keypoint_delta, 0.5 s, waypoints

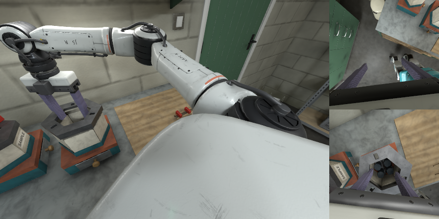R -338 328 338, 0 100 0, 100 0 2, 81. L -391 95 -228, 0 100 0, 47 0 88, 128. Base. Head -62 41. Camera 1350, 0 66 75, 100 0 0

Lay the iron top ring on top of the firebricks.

R500509498480499501517500501 L501500499500499500500499500
